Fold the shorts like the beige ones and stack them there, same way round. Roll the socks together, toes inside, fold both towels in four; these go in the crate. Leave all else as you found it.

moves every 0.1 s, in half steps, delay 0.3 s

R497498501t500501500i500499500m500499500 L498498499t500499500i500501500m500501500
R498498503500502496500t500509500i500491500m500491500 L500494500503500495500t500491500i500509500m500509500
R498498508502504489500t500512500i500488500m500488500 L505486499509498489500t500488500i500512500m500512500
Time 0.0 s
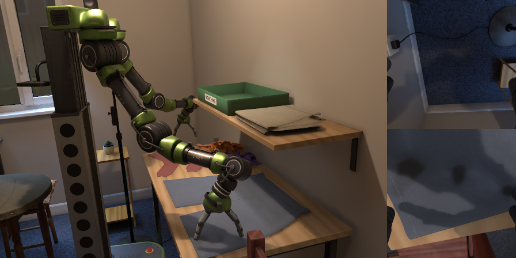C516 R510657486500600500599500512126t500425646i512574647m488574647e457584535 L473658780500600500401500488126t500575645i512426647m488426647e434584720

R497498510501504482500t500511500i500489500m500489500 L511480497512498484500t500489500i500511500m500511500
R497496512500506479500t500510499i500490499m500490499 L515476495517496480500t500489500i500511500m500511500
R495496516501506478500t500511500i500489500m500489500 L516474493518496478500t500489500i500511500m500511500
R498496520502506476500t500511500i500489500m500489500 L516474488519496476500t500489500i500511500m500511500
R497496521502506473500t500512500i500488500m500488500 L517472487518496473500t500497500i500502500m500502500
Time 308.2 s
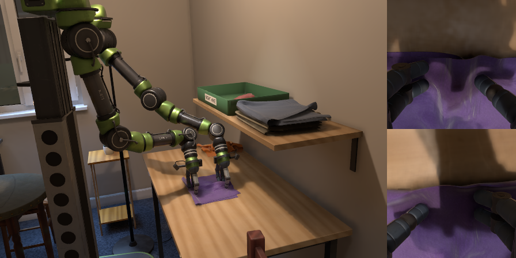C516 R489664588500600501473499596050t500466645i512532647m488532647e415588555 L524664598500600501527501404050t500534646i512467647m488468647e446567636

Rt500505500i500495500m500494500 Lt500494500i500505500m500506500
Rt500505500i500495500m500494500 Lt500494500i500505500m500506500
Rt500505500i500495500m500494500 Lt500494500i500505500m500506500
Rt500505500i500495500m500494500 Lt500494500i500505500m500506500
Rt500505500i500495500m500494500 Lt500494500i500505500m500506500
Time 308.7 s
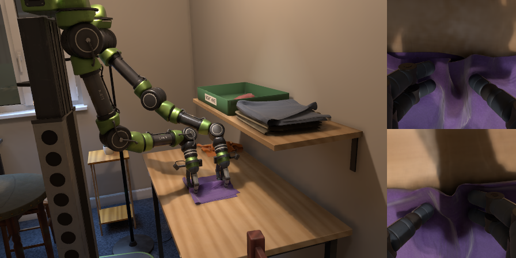C516 R489664588500600501473499596037t500472646i512526647m488525647e415588555 L524664598500600501527501404035t500527646i512474647m488476647e446567636

Rt500505500i500495500m500494500 Lt500494500i500505500m500506500
Rt500505500i500495500m500494500 Lt500494500i500505500m500506500
Rt500505500i500495500m500494500 Lt500494499i500505500m500506499
Rt500505500i500495500m500494500 Lt500494499i500505500m500507499
Rt500505500i500495500m500494500 Lt500494499i500505500m500506499
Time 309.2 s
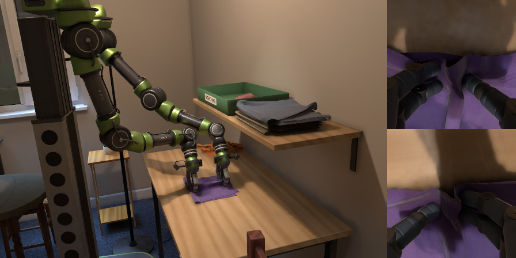C516 R489664588500600501473499596023t500478646i512519647m488518647e415588555 L524664598500600501527501404020t500520646i512481647m488484647e446567636

Rt500505500i500495500m500493499 Lt500495500i500505500m500505500
Rt500506500i500494500m500493499 Lt500495500i500505500m500505500
Rt500506500i500494500m500493499 Lt500495500i500505500m500506500
Rt500506499i500494499m500493499 Lt500494500i500506500m500507500
Rt500501499i500493499m500495499 Lt500499499i500506500m500508499
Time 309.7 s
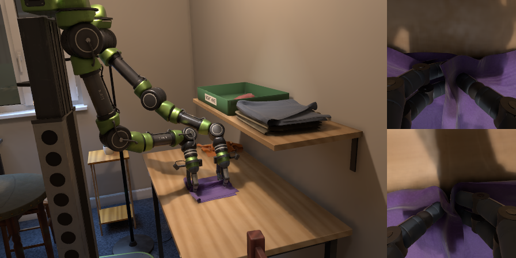C516 R489664588500600501473499596010t500485646i512512647m488511648e415588555 L524664598500600501527501404007t500513646i512487647m488491647e446567636

Ri500492499m500497499 Li500507499m500504498
Li500508499m500503498
Rt500503499m500497499 Li500508499
Rt500509497i500494497m500493497 Lt500492497i500506497m500507497
Rt500514494i500490494m500488495 Lt500486494i500509495m500512495
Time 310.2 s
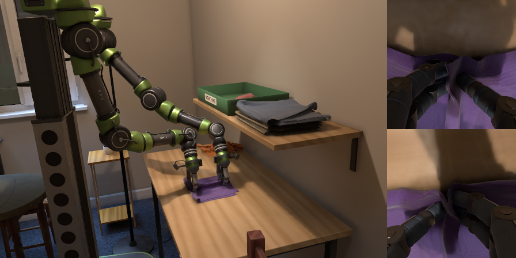C516 R489664588500600502473498596006t500486646i512508648m488508648e416588555 L524663598500600501527501404004t500514647i512492648m488494648e446566636

Rt500518492i500487493m500486493 Lt500482492i500511493m500515493
hold
Lm500513494
Rm500487494
hold
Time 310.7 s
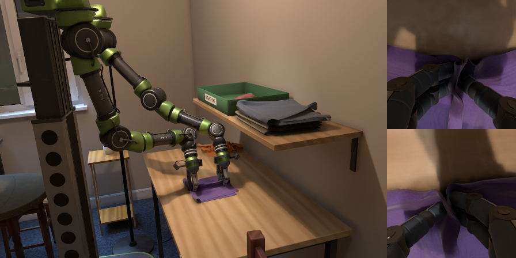C516 R489664588500600502473498596002t500488645i512506647m488506647e416588555 L524664598500600501527501404000t500513646i512495646m488497647e446566636

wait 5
R495498497502498497500 L496496500501498498500
R491492495505496496500 L491492499500496496500
R487488495507494495500 L487486499501494491500
R483484493508494493500 L484482500501494491500
R482482494511494493500 L482478499502492489500
R481478493511494493500 L480476498502492489500
R479474492509494492500 L476472498502492489500
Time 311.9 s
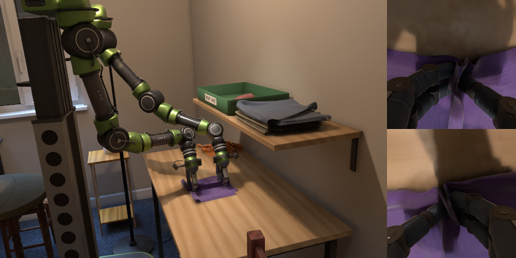C516 R488663587501600504471497596001t500488645i512506647m488506647e413589553 L523663598502600501529501404000t500513646i512495646m488497647e441570637

R477470491509494492500 L475470499502494489500
R476466490508494491500 L472466500503494488500
R473462491508496491500 L469464501503494488500
R471460490509496489500 L468460500503494488500
R473456491511496490500 L468456500503494488500
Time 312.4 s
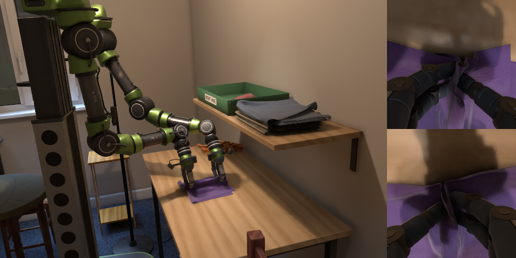C516 R484658586507599511466492594001t500488645i512506647m488506647e404590547 L519658598509600503534499406000t500513646i512495646m488497647e429579639

R473454491506492490500 L468452502500492488500
R474450494502490492500 L469450505500490488500
R475446495499488490500 L470446508499488490500
R475442495496488491500 L471442511500486493500
R477442496496488491500 L471442513500484493500
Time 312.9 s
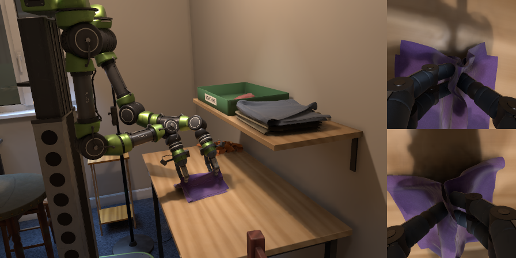C516 R479649584514597518462488592000t500488645i512506647m488506647e395590539 L513649598518598505538498408000t500513645i512495646m488497647e416585642

R479444497496486491500 L471444513498484492500
R485448498494484490500 L472450516498484492500
R488454500493482489500 L471454518498484492500
R492460502491480488500 L472460521497482494500
R494466503490478489500 L473466523495478493500
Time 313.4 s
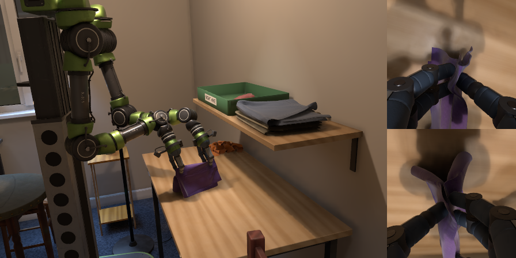C516 R474637583519597518453493588000t500488645i512506647m488506647e389589534 L507637600524597506547494412000t500513645i512495646m488497647e405588645

R495468504488476488500 L474468524494478494500
R494470506488476488500 L473470526494478494500
R494474506488476488500 L472474528496480495500
R494476506488476488500 L474476529496480495500
R494480506490478489500 L475480527496480495500
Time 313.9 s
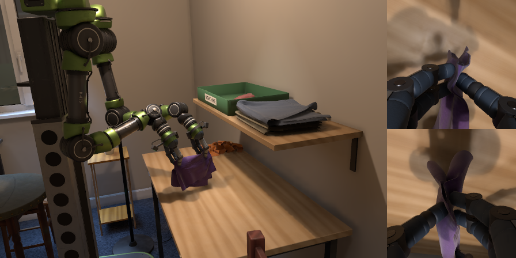C516 R473629583524596515440503580000t500488645i512506647m488506647e386588531 L502628604529596507559488420000t500512645i512496646m488497647e397589648

R496480507490480489500 L477482528496480495500
R496484507491482492500 L477484528496482495500
R496486507491482492500 L479486527497484494500
R494490506492482493500 L480488526496486495500
R494492506493484492500 L481492524498488496500
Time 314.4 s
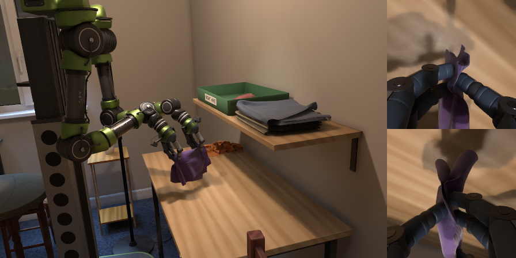C516 R472624584529595511428514568000t500488645i512506647m488505647e385587527 L496624610531595508569483430000t500512645i512496646m488497647e389590652

L486494515499490497500
hold
L496498502
hold
hold
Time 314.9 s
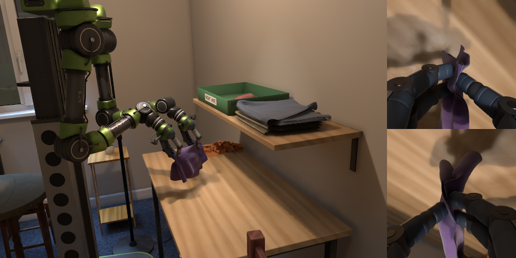C516 R472622585533594510421522558000t500488645i512506647m488505647e385587525 L493621616533594509576479438000t500512645i512495646m488497647e383590654

hold
R497498501
hold
hold
hold
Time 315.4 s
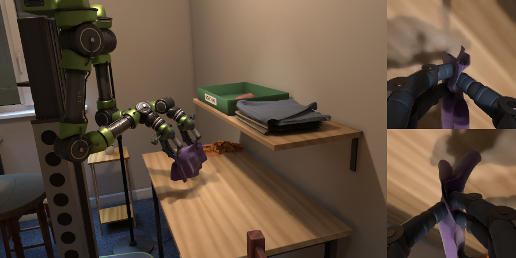C516 R472622585533594510421522557000t500488645i512506647m488505647e385587525 L493621616533594510576479439000t500512645i512495646m488497647e383590654

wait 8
R498494499 L498494499
R498482499e502484501 L498482499e500484500
R497466501e502466501 L498466499e500466500
R497448501e502452501 L497448501e500452500
R497436501e502448504 L497436501e500448500
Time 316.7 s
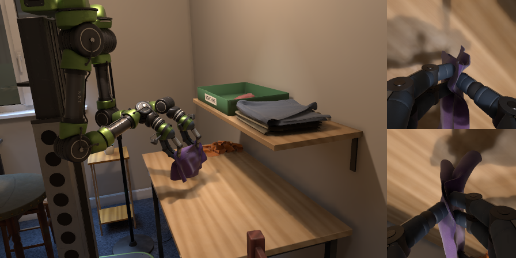C516 R472621585533594510421522557000t500488645i512506647m488505647e385587525 L492621616533594510576479439000t500512645i512495646m488497647e383590654

R498438499e501448503 L497438501e500448500
R498444499e502448501 L499444502e500448500
R498446499e502448501 L497446501e500448500
R497448501e502448501 L497448501e500448500
R497448501e502448501 L498448499e500448500
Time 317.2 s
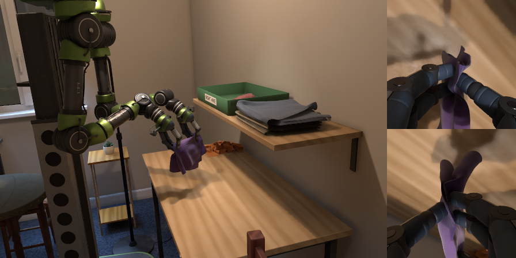C516 R472611585533594510421522558000t500488645i512506647m488505647e385578525 L493611616533594509576479439000t500512645i512496646m488497647e383581654

R497448501e502448501 L498448499e500448500
R497448501e500448500 L497448501e500448500
R497448501e500448500 L497448501e499448502
R498456499e500448500 L497456501e497448501
R498468499e498456499 L497468501e497456501
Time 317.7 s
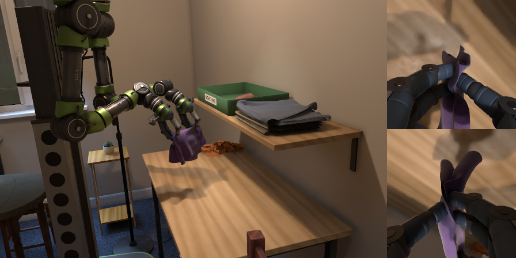C516 R472600585533594510421522558000t500488645i512506647m488505647e385567525 L493600616533594510576479439000t500512645i512495646m488497647e383570654

hold
hold
R497498501 L500498500498500499500
hold
hold
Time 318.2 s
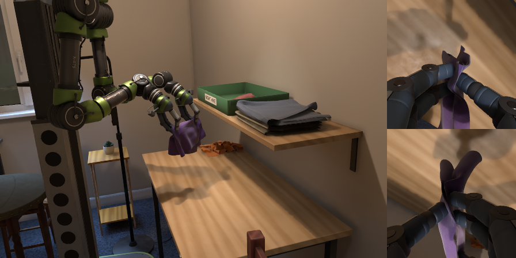C516 R472592585533594510421522557000t500488645i512506647m488505647e385557525 L492591616533594510576480439000t500512645i512495646m488497647e383560654

hold
hold
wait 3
B501495506
B503483517
B505469531
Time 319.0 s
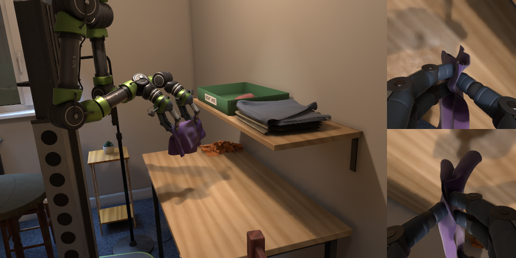C516 R472592585533594510421522557000t500488645i512506647m488505647e385557525 L493591616533594509576479439000t500512645i512495646m488497647e383560654

B507457543
L502498485 B509449552
B511445556
B511445556
B510449553
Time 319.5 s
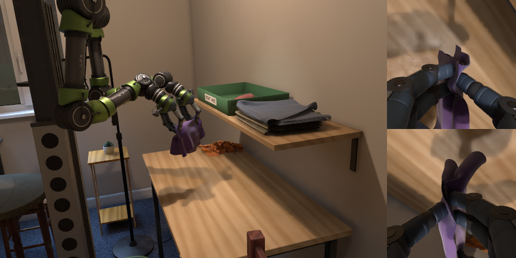C516 R476591583533594513416523549000t500488645i512506647m488505647e394557515 L494591615532594512582479447000t500512645i512495646m488497647e381560644

B508457545
B506468534
B504481520
R493498505498500499500
hold
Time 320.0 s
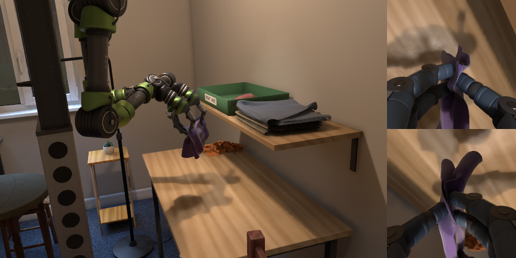C516 R488592575529594519408522532000t500488645i512506647m488505647e420557494 L499591611529594518591479463000t500512645i512495646m488497647e382560618

hold
R497498501
hold
hold
hold
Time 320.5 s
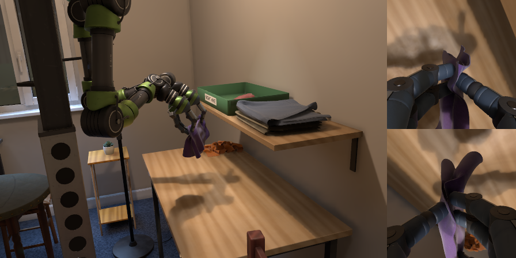C516 R488591577529594519407523530000t500488645i512506647m488505647e425557492 L498591612529594519591479466000t500512645i512495646m488497647e382560614

hold
hold
hold
hold
hold
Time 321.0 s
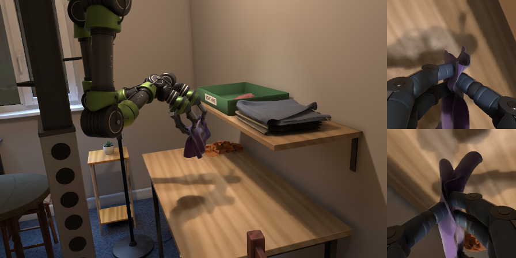C516 R489592576529594519407522530000t500488645i512506647m488505647e425557492 L499591611529594519591479465000t500512645i512495646m488497647e383560614

hold
hold
hold
hold
hold
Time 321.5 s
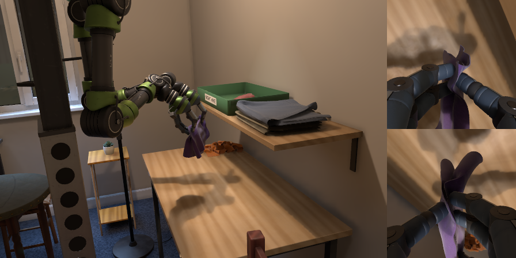C516 R489592576529594519407522530000t500488645i512506647m488505647e425557492 L499591611529594519591479465000t500512645i512495646m488497647e383560614

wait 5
R496490511498498499500 L493492512498498499500
R495482525495496497500 L489484526498498496500
R494474538494494494500 L486478536496496495500
R494474543494494494500 L485476542496496495500
R493470544494492494500 L484474544494494494500
